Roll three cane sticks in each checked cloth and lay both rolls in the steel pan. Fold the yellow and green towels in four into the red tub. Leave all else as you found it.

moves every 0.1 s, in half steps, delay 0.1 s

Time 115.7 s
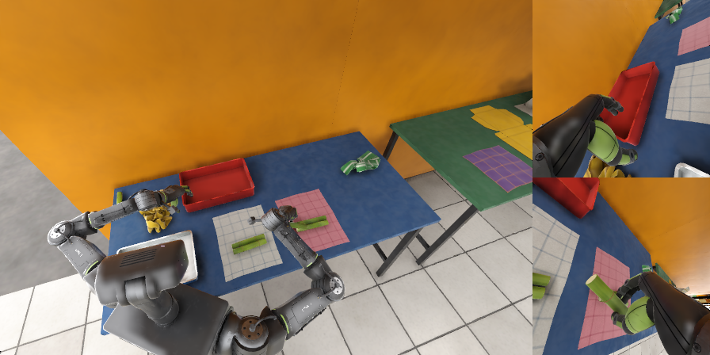C549 R522741395535593495516500599021t515529624i524565625m506565625r490543556l478542550e550725323 L399734422505598517456518412074t516496624i524407626m506406625r490460566l478461559e319704362

L405500502503512508500t500492500i500510500m500512500
L408500505506512507500t500494500i500511500m500512500
L408502505505512508500t500497500i500504500m500505500
L407502507505512508500i500505500m500505500
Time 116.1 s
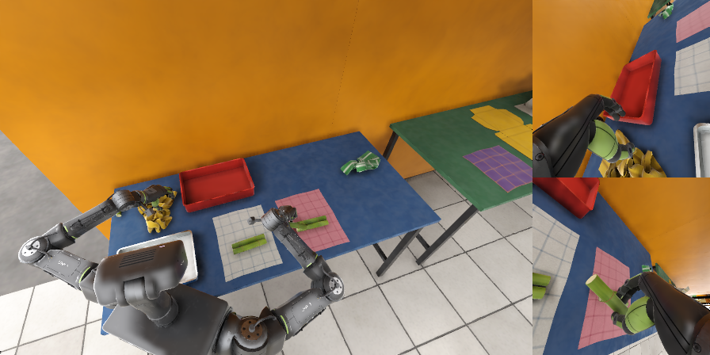C549 R522741395535593495516500599021t515529624i524565625m506565625r490543556l478542550e550725323 L378735423501598520447518417050t515485624i524421626m506421626r490460566l478461559e309699344

L406502509505512508500t500497500i500504500m500503500
L408504509505512508500i500503500r500500499e490494455
L408504511505512508500t501491499i499507499m500506499r500500497l501500498
L409504514507512509500t500497499i500503499m500502499r500500499l501500500
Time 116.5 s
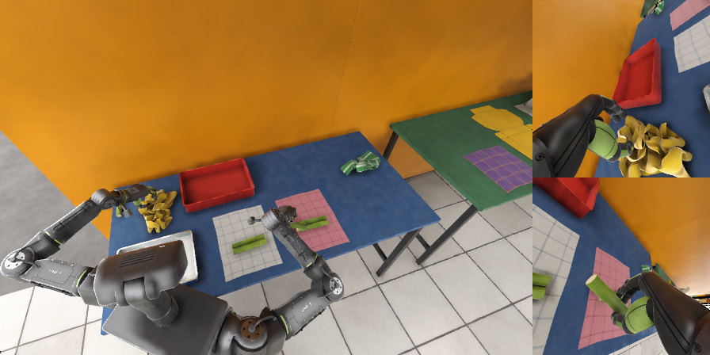C549 R522741395535593495516500599021t515529624i524565625m506565625r490543556l478542550e550725323 L358736425497597524438517423043t515482624i524424626m506425625r490460566l478461559e306696332

L411506515506512511500t500501500i500499500m500499500r500500501
L410506516506514511500l500500501
L409508518505516510500
L412514522506520513500
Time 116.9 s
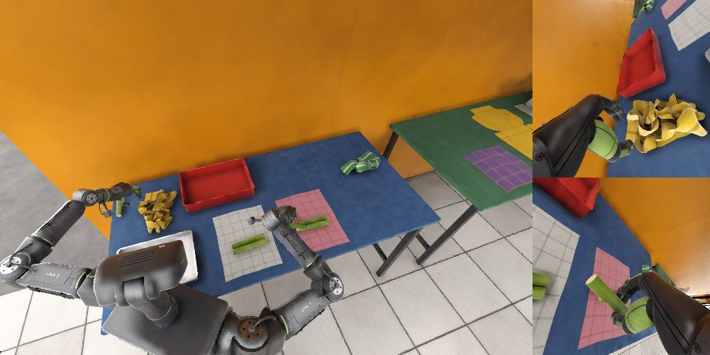C549 R522741395535593495516500599021t515529624i524565625m506565625r490543556l478542550e550725323 L334738429493595529429516431042t515481624i524425626m506425625r490460566l479461559e305696328

L416522523509524516500
L420532524508526518500
L424542524507526520500
L432550527508526518500
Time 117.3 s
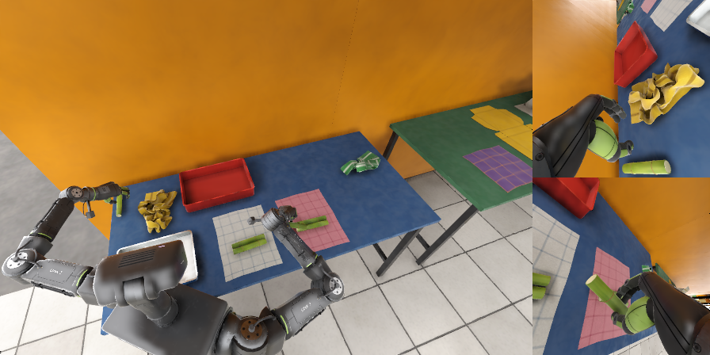C549 R522741395535593495516500599021t515529624i524565625m506565625r490543556l478542550e550725323 L318744434489593535418511445042t515482624i524424626m506425625r490460566l479461559e306698332

L433552528506524517500
L443548525507520516500
L453542520506518513500
L464530516505514510500
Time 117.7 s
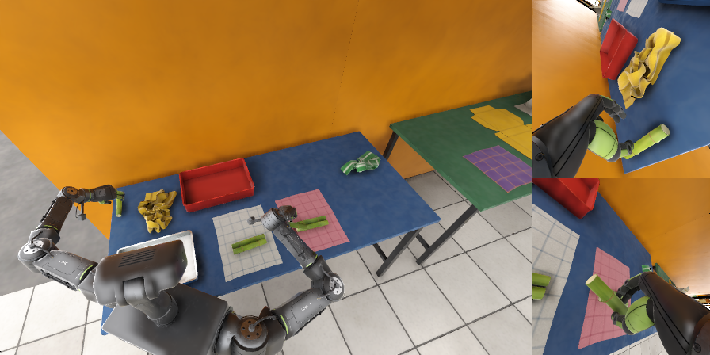C549 R522741395535593495516500599021t515529624i524565625m506565625r490543556l478542550e550725323 L305755441485590542409504460042t515482624i524424626m506425625r490460566l479461559e309700342

L477520510503510508500
L488510504
hold
hold
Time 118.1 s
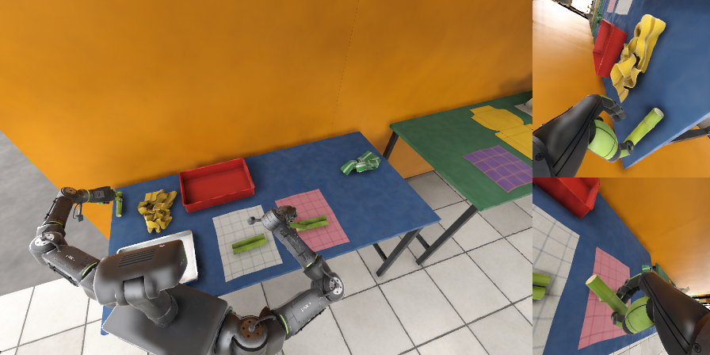C549 R522741395535593495516500599021t515529624i524565625m506565625r490543556l478542550e550725323 L300759443484588544406500465042t515482624i524424626m506425625r490460566l479461559e312702349

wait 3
L503494497
Rt502522493i499487496
hold
hold
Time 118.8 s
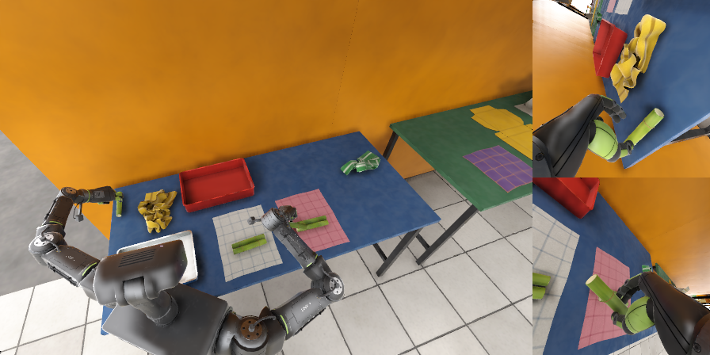C549 R522741395535593494516500599021t515529624i524565625m506565625r490543556l478542550e550725323 L300759443484588544406500465042t515482624i524424626m506425625r490460566l479461559e311702349

L500510504t500499500i500502500m500501500
L500522511
L501526513499500502500i500501500
L501524513
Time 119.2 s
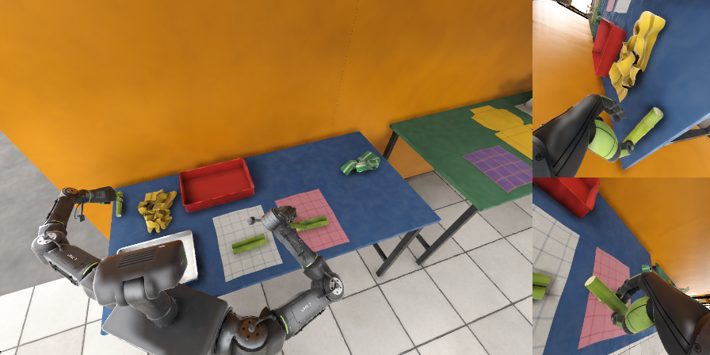C549 R522741395535593495516500599021t515529624i525564625m506565625r490543556l478542550e550725323 L300762445484588544406501465041t515481624i524426626m506425625r490460566l479461559e313703351

Rt503524492i498489496 L502524511
L503522510
L502512505
hold
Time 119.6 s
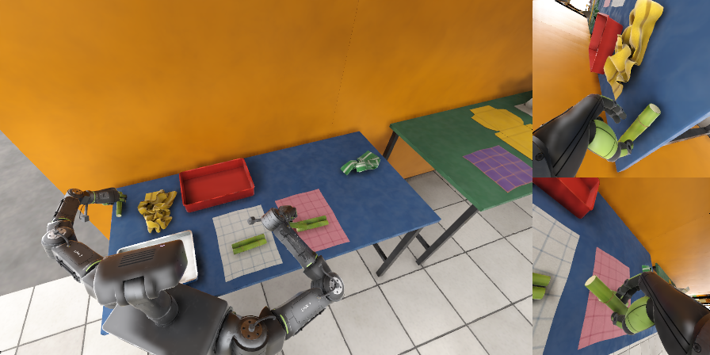C549 R522741395535593495516500599021t515529624i525564625m506565625r490543556l478542550e550725323 L300768448483588544406500465040t515481624i524426626m506426625r490460566l479461559e316706357

L501496498
hold
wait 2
L500500500
L499506502500502500500
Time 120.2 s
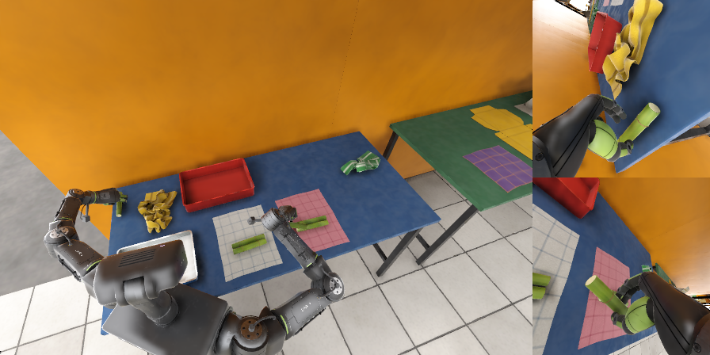C549 R522741395535593495516500599021t515529624i525565625m506565625r490543556l478542550e550725323 L300769448483588544406500465040t515481624i524426626m506426625r490460566l479461559e316706358

L501508503
L500508500
L500506500
L499506502
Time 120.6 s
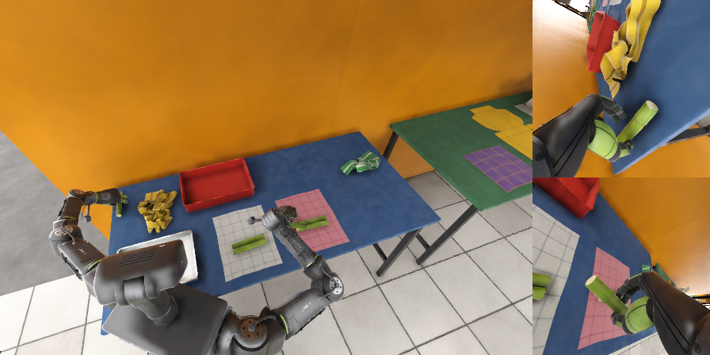C549 R522741395535593494516500599021t515529624i525565625m506565625r490543556l478542550e550725323 L300771449484588544406500466040t515481624i524426626m506426625r490460566l479461559e318708360

L501508503
L501508503
L499506502
L500506500500500500500
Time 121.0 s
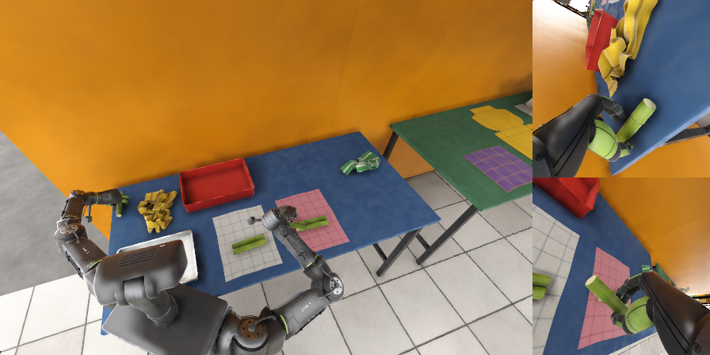C549 R522741395535593495516500599021t515529624i525565625m506565625r490543556l478542550e550725323 L299773450484588544406500466040t515481624i524426626m506426625r490460566l479461559e320710362

L501496496
hold
hold
hold
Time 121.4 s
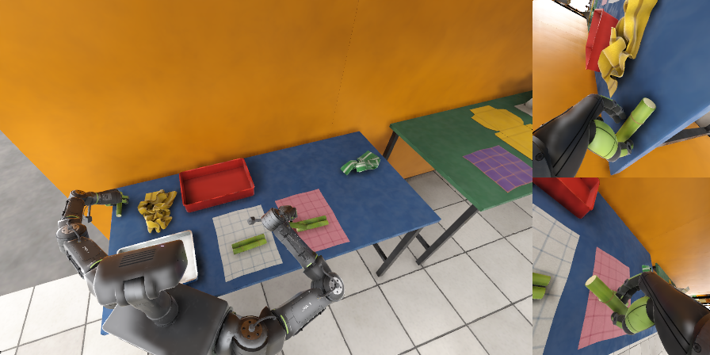C549 R522741395535593494516500599021t515529624i525565625m506565625r490543556l478542550e550725323 L299773450484588544406500466040t515481624i524426625m506426625r490460566l479461559e320710363

hold
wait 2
Rt504524492i498488496 L501494496
hold
hold
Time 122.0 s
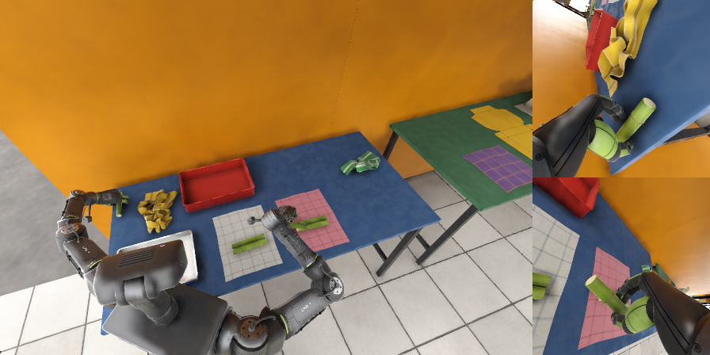C549 R522741395535593495516500599021t516529624i525565625m506565625r490543556l478542550e550725323 L299773450484588544406500466040t515481624i524426626m506426625r490460566l479461559e320710363

hold
Lt500489500i500512500m500512500
hold
Lt500489500i500513500m500512500
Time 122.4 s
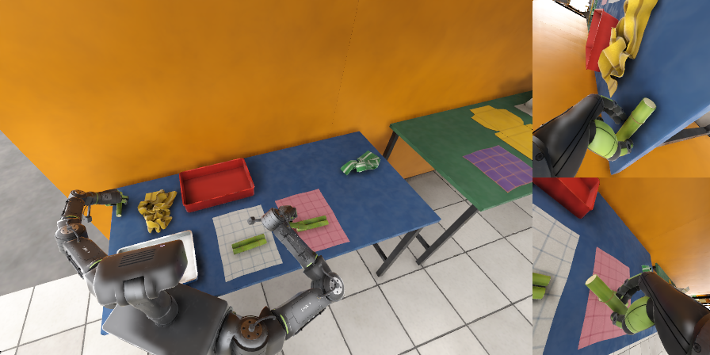C549 R522741395535593495516500599021t516529624i525565625m506565625r490543556l478542550e550725323 L299773450484588544406500466026t515474624i524434626m506434626r490460566l479461559e320710363

Lt500498499i500502499m500501499
Lt501488497i499505498m500503498r500500498l500500499
Lt502478493i498508497m499507496r500500497l500500497
Lt503475491i498512496m499511495l501500497
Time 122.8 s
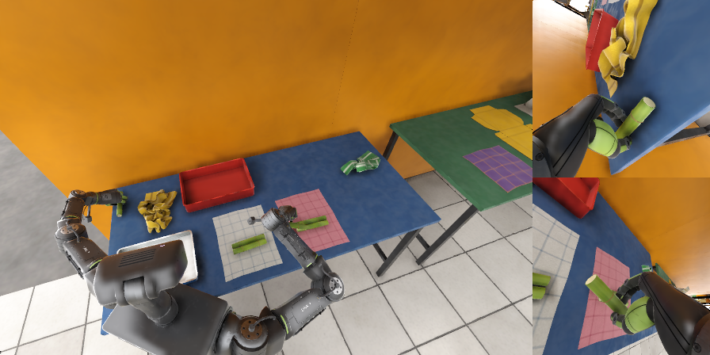C549 R522741395535593494516500599021t516529624i525565625m506565625r490543556l478542550e550725323 L299773450484588544406500466023t515472624i524435626m506435625r490460565l479461558e320710363

Lt503477492r500500497
Lt503476492i498515495m500513495r500500497l501499498
Lt502477492l500500498
Lr500500497l500500498
Lt502476492r500500497l500500498
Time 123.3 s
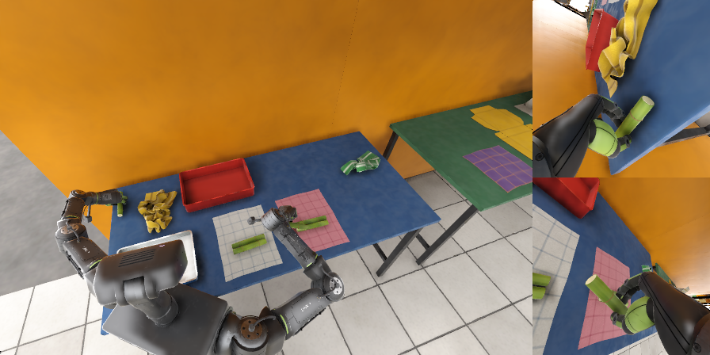C549 R522741395535593495516500599021t516529624i525565625m506565625r490543556l478542550e550725323 L299773450484588544406500466021t515471624i523436625m506436625r490460561l479460555e320710363

hold
Li499514496r500499497l500499498
hold
hold
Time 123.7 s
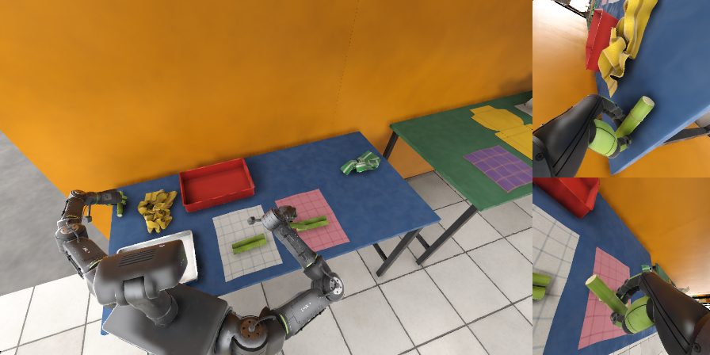C549 R522741395535593495516500599021t516529624i525565625m506565625r490543556l478542550e550725323 L299773450484588544406500466021t515472624i524436625m507436625r491460558l479460553e320710363

Lr499499499l500499499
hold
hold
L503488497r500498499l500499499
L504480495
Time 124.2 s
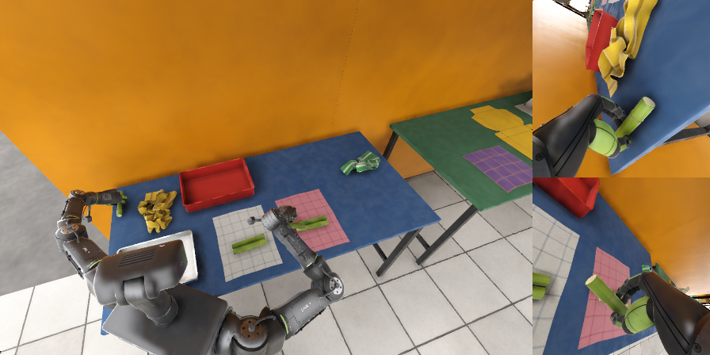C549 R522741395535593494516500599021t516529624i525565625m506565625r490543556l478542550e550725323 L299773450484588544406500466021t515472624i525436626m507436625r490459557l478459551e320709362

L504470491
L504464489
L505460491
L505460491
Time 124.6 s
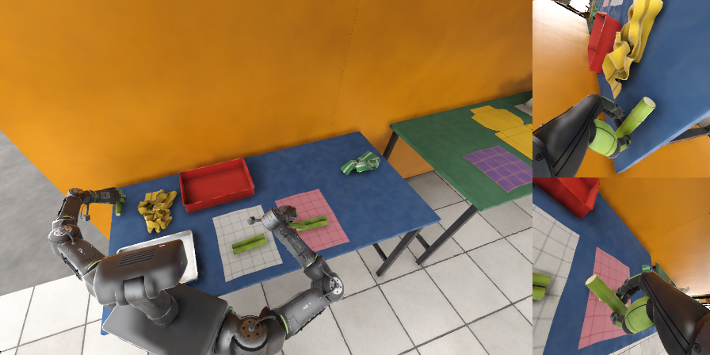C549 R522741395535593495516500599021t516529624i525565625m506565625r490543556l478542550e550725323 L300767449484588544406500466021t515472624i525436626m507436625r490457556l478458551e316706358

L504458491
L504460491
L504466491
L505470493
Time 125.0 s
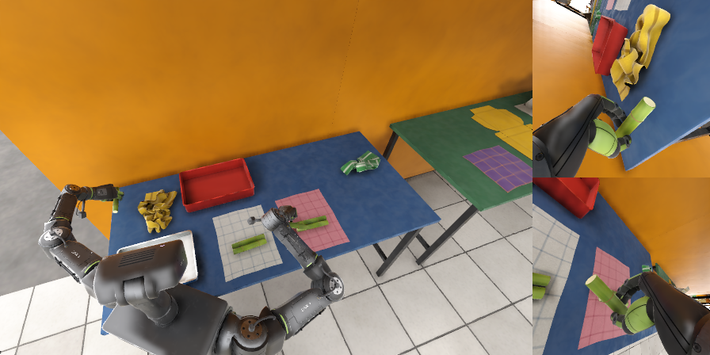C549 R522741395535593494516500599021t516529624i525565625m506565625r490543556l478542550e550725323 L300760448484588544406500466021t515472624i525436626m507436625r490457556l478458551e314704355

L502476494
L504482495
hold
Lt504476491m499512495
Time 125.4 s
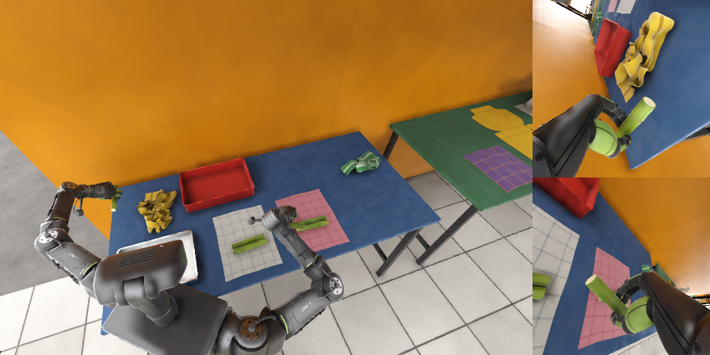C549 R522741395535593494516500599021t516529624i525565625m506565625r490543556l478542550e550725323 L301755447484588544406500466021t515472624i525436626m507436625r490457556l478458551e313703353

hold
hold
L514484491500494500500
L531472482500488500500
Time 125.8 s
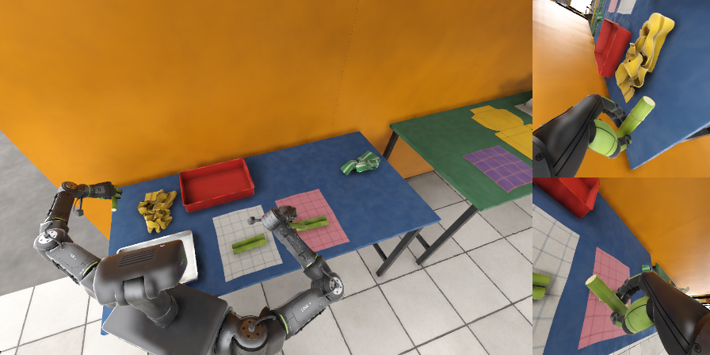C549 R522741395535593494516500599021t516529624i525565625m506565625r490543556l478542550e550725323 L301755447484589543406500465021t516472624i525436626m507436625r490457556l478458551e312702351

L550456472502484501500
Rt502524492i497488496m499490496 L564446467503480499500
L573448466503476499500
L581458469501474498500
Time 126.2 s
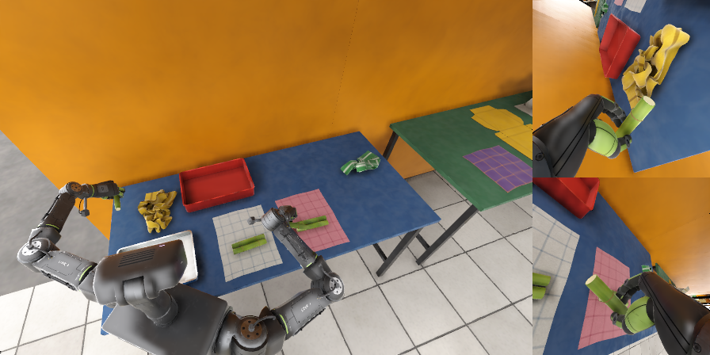C549 R522741395535593495516500599021t516529624i524565625m506565625r490543556l478542550e550725323 L312746441478588542412500453021t516472624i525436626m507436625r490457556l478458551e307699337

L587472476501476498500
L590486479501480498500
L591492482499484497500
L593494482499486497500
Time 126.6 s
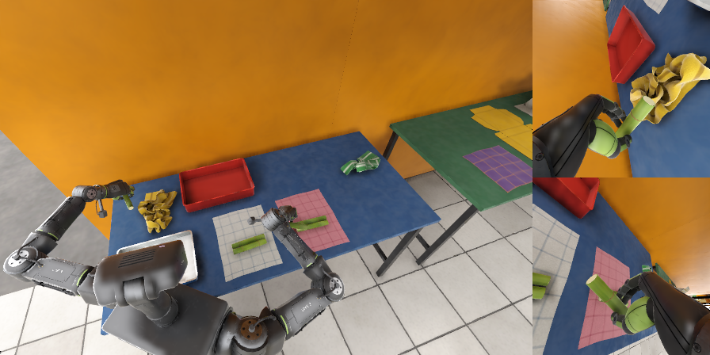C549 R522741395535593494516500599021t515529624i523565625m505565625r490543556l478542550e550725323 L328742437471588538420500440021t516472624i525436626m507436625r490457556l478458551e306697333

L594496485500486500500
L593494487500486500500
L591494488501486498500
L590494490501486498500
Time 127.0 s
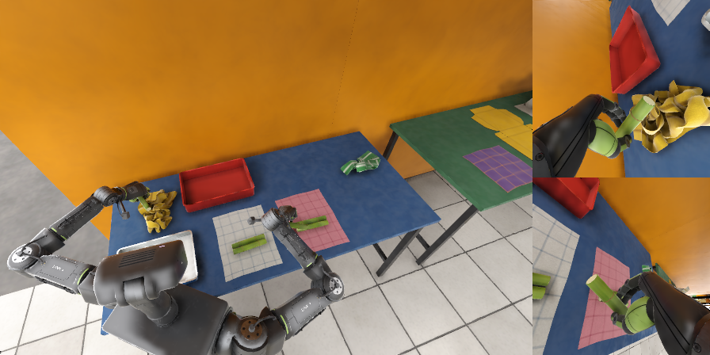C549 R522741395535593494516500599021t515529624i523565625m505565625r490543556l478542550e550725323 L350741434467588534428500431021t516472624i525436626m507436625r490457556l478458551e308698340

L592494491500486500500
L593496493500486500500
L591496497500486500500
Rt501524492m500490496 L591494497500488500500
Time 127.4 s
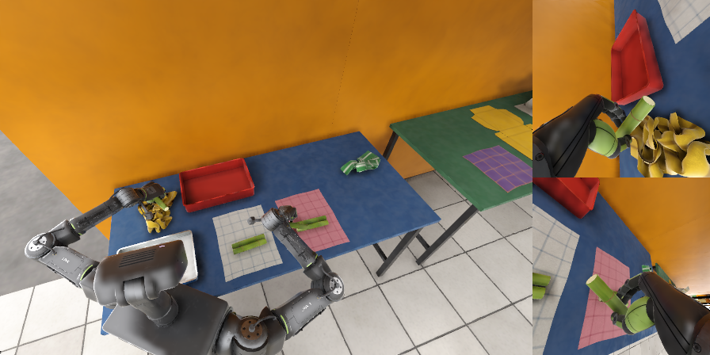C549 R522741395535593495516500599021t515529624i523565625m505565625r490543556l478542550e550725323 L367741433464588531434500425021t516472624i525436626m507436625r490457556l478458551e312701350

L591494499500488500500t502476492i497514495m499511496
L592496501500488500500
L590496505500488500500
L590496507500488500500
